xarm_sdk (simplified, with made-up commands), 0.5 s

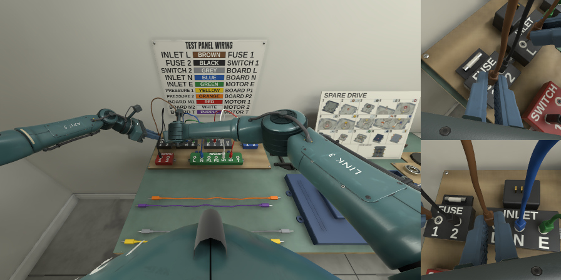R 602 148 79, 68 21 -70, 29 -96 -1, 10. L 607 251 77, 36 -60 -71, -86 -51 0, 10. Base. Head 0 43. Camera 112 0 517, 73 0 -68, 0 -100 0
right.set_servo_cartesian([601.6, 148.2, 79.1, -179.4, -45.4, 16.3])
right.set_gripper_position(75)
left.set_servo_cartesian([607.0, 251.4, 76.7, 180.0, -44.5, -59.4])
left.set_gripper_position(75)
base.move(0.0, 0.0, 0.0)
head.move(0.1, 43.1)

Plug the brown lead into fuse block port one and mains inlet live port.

right.set_servo_cartesian([602.7, 145.9, 75.1, -179.7, -45.8, 16.5])
right.set_gripper_position(0)
left.set_servo_cartesian([607.9, 251.5, 72.8, 180.0, -44.5, -59.4])
left.set_gripper_position(0)
base.move(0.1, 0.0, 0.0)
head.move(0.0, 43.1)
